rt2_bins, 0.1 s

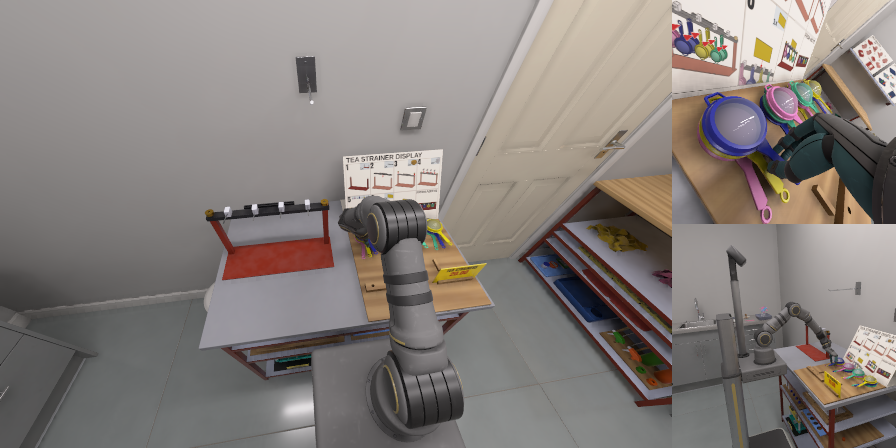R 535 -64 858, 0 0 -100, 23 -97 0, 10, tips 12 27 105, 18 49 106, 3 50 105. Base. Head -8 47. Camera 19 148 1554, 67 -9 -73, -14 -99 0

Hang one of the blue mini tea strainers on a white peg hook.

0 128 128 136 128 128 128 255 128 128 128 128 128 128 128 128 128 128 128 128 128 128
